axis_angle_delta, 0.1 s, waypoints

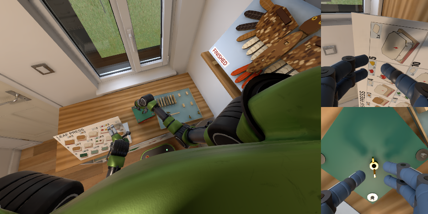R 501 3 901, 0 1 -100, -57 -82 -1, 26, tips 0 -22 146, 12 21 146, -12 21 147. L 365 228 1050, 87 33 -37, -39 0 -92, 18, tips 0 18 146, 12 -17 146, -12 -17 147. Base. Head -20 64. Camera 90 -20 1771, 40 -15 -90, -34 -94 0

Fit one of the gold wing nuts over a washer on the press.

right position: 0.1 0.0 -1.1; rotation: -0.15 -0.30 0.94 0.3; gripper: 2.6; index: 0.0 0.0 0.1; middle: 0.0 0.0 0.0
left position: 0.0 0.1 0.0; rotation: -0.81 0.55 0.20 0.3; gripper: 1.7; thumb: 0.0 -0.1 -0.1; index: 0.0 0.1 0.0; middle: 0.0 0.0 0.0
base: 0.0 0.0 0.1
head: 0.1 0.0
